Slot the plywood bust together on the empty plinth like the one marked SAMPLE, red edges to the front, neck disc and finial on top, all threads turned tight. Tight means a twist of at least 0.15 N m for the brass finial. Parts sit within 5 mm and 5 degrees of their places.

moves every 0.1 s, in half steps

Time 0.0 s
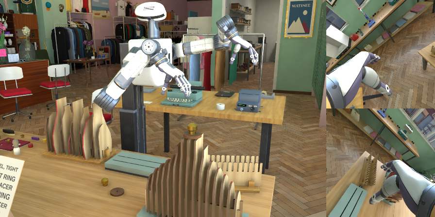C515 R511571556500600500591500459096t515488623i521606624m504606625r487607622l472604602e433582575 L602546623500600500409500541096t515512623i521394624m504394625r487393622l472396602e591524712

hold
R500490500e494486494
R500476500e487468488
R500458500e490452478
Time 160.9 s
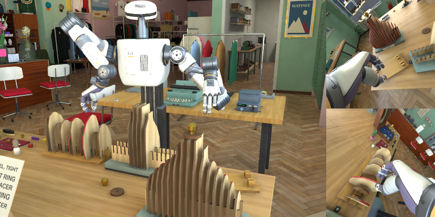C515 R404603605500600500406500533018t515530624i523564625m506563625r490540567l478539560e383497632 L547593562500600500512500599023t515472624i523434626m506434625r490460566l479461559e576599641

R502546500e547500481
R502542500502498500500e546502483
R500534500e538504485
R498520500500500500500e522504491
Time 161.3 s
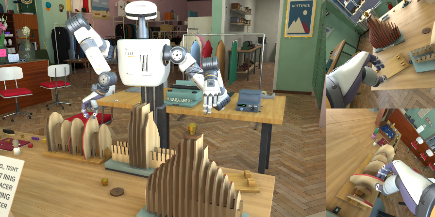C515 R405611605500600501405500532018t515530624i523564625m506563625r490540567l478539560e392497628 L547593562500600500512500599023t515472624i523434626m506434625r490460566l479461559e576600641

R498508500
hold
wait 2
Rt500502501i499498500m499497500
hold
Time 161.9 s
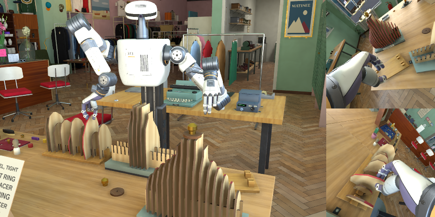C515 R405611604500600500405500532017t514531624i523563625m506563625r490540567l478539560e393498628 L547593562500600500512500599023t515472624i523434626m506434625r490460566l479461559e576600641

Ri499498500
Rt501505500i499498500m499497499
Rt501505499m499497499
Rt501506499i499498500m499497499
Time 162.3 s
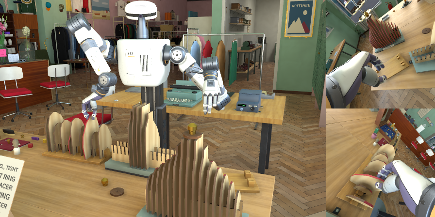C515 R405611604500600500405500532009t515535625i522561625m505558624r490540567l478539560e393498628 L547593562500600500512500599023t515472624i523434626m506434625r490460566l479461559e576600641

Rt501506499i500498500m499497499
Ri500498500m500497499
Rt500505499i500497499m500497499
Rt500506498
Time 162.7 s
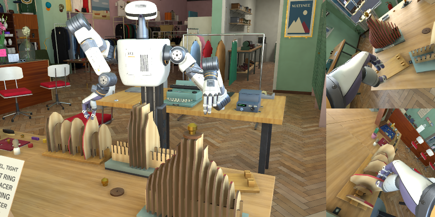C515 R405611604500600500405500532004t516539624i522558625m504557624r490540567l478539560e393498628 L547593562500600500512500599023t515472624i523434626m506434625r490460566l479461559e576600641

Rt500507498i500497499
Rt500507498i500498500m500497499
Rt499507498
Rt499508498
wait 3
R500496500
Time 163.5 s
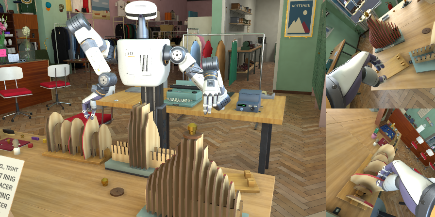C515 R405611604500600500405500532002t515541624i522558626m504557624r490540567l478539560e393497628 L547593562500600500512500599023t515472624i523434626m506434625r490460566l479461559e576600641

R500488500e490498504
R500474500e474496511
R500460502e460494517
R500444502e451492523
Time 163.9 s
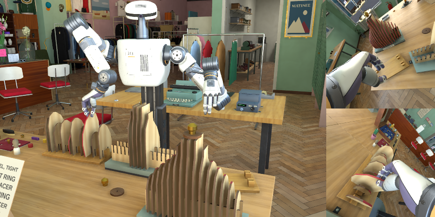C515 R405607604500600500405500532002t515541624i522559626m504557625r490540567l478539560e389497630 L547593562500600500512500599023t515472624i523434626m506434625r490460566l479461559e576600641

R500432500e443494528
R500422498e443496532
R500416498e455486535
R502410500500498500500
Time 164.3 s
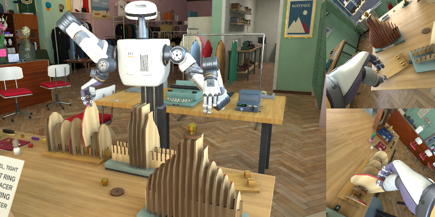C515 R405591604500600500405500533002t515541624i522559626m504557625r490540567l478539560e378495636 L547593562500600500512500599023t515472624i523434626m506434625r490460566l479461559e576600641

R506408500500496500500
R512412500500492500500e507450538
R516416498500490500500e517450536
R524426497500484502500e521456529
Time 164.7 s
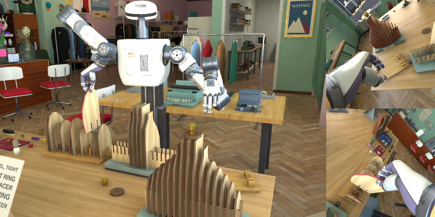C515 R407574604500600500404501528002t515541624i522559626m504557625r490540567l478539560e378485644 L547593562500600500512500599023t515472624i523434626m506434625r490460566l479461559e576600641

R534434497500478502500e521466521
R544448497500472500500e522474513
R552456496500468500500
R562468498500460500500e522490497
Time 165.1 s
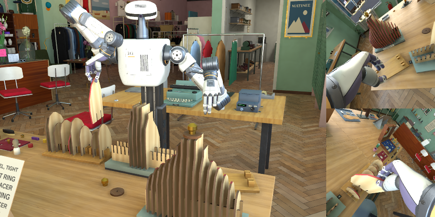C515 R415562604500600500401500510002t515541624i522559626m504557625r490540567l478539560e382479647 L547593562500600500512500599023t515472624i523434626m506434625r490460566l479461559e576600641

R572476498500454500500e522498489
R580486496500448500500e528500485
R584492494500446500500e536498487
R592496495500442498500e540496487
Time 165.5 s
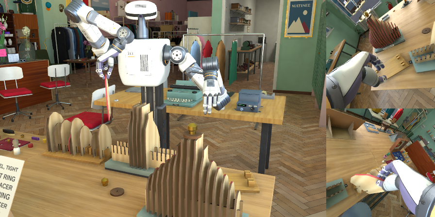C515 R430559603499600500403499475002t515541624i522559626m504557625r490540567l478539560e388479645 L547593562500600500512500599023t515472624i523434626m506434625r490460566l479461559e576600641

R596498495500438498500
R596500495498436498500
R594502495498438498500
R592502493500438498500
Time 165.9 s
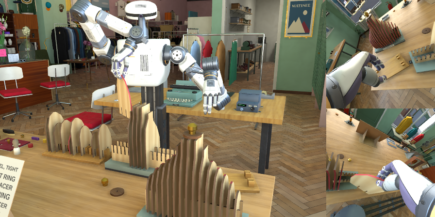C515 R450559602500600499423500437002t515541624i522559626m504557625r490540567l478539560e396479641 L547593562500600500512500599023t515472624i523434626m506434625r490460566l479461559e576600641

R590502493500436498500
R584504492500436498500e520510483
R582506492500436498500e518512483
R578508490500438498500e511520480
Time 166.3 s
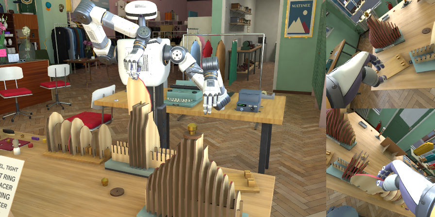C515 R467559600501600500458501409002t515541624i522559626m504557625r490540567l478539560e401481637 L547593562500600500512500599023t515472624i523434626m506434625r490460566l479461559e576599641

R574510488500438496500e503528476
R570512484500436496500e499530474
R566512484502436496500e497534474
R562514484502436498500e493544468
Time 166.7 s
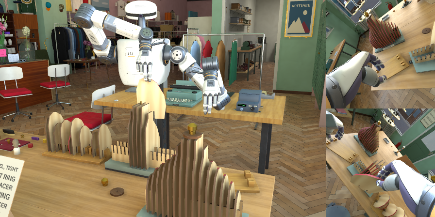C515 R482562598501600502501502400002t515541624i522559626m504557625r490540567l478539560e402487632 L547593562500600500512500599023t515472624i523434626m506434625r490460566l479461559e576599641

R560516484502436498500e487568456
R558518482502436498500e484590446
R555520480502438498500e491594450
R553518480502438498500e501578462
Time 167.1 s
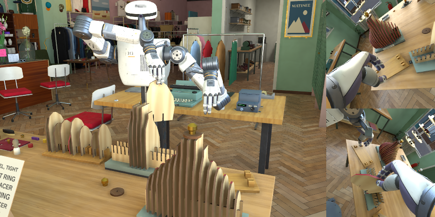C515 R494565595500600504544503410002t515541624i522559626m504557625r490540567l478539560e400503623 L547593562500600500512500599023t515472624i523434626m506434625r490460566l479461559e576599641

R554518482502438500500e511562472
R554516482500438500500e519558475
R552518482500440500500e525554479
R541520477502446500500
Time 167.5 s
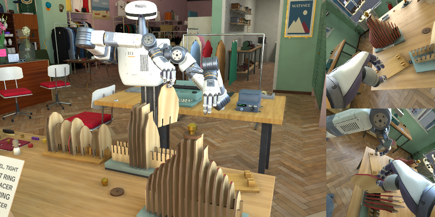C515 R505569591498600505577505437002t515541624i522559626m504557625r490540567l478539560e404515618 L547593563500600500512500599023t515472624i523434626m506434625r490460566l479461559e576600641

R531520473502452500500
R517520465502460500500
R503520458500468502500e518538491
R487520450500478502500e508524496
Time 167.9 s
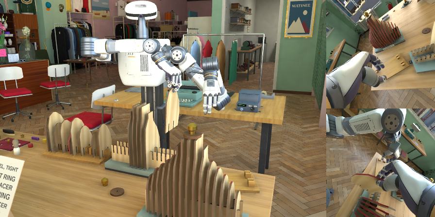C515 R509573585496600506592506462002t515541624i522559626m504557625r490540567l478539560e410525615 L547593562500600500512500599023t515472624i523434626m506434625r490460566l479461559e576600641

R474520447500488502500
R464522443500494502500
R460520443500498502500
R458520441500500502500
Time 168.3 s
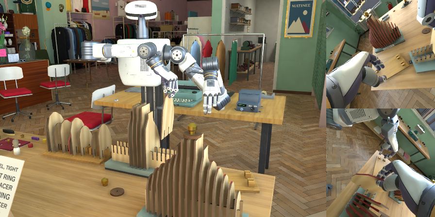C515 R503577574494600506594508468002t515541624i522559626m504557625r490540567l478539560e409530614 L547593562500600500512500599023t515472624i523434626m506434625r490460566l479461559e576600641

R460520443500500502500
R462520445500500504500
R465518449e508512498
R471514457500500502500e506508500
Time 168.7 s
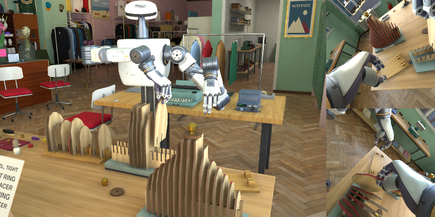C515 R495581562492600506594509468002t515541624i522559626m504557625r490540567l478539560e410534614 L547593562500600500512500599023t515472624i523434626m506434625r490460566l479461559e576600641

R475512467e506506498
R483506478500500502500
R492504488
R498500494
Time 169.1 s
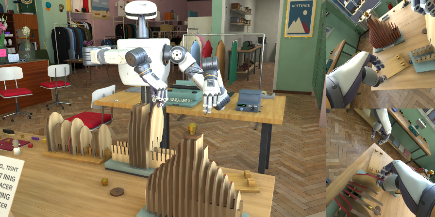C515 R491583557491599506594510468002t515541624i522559626m504557625r490540567l478539560e411535614 L547593562500600500512500599023t515472624i523434626m506434625r490460566l479461559e576599642

R500500498
hold
hold
hold
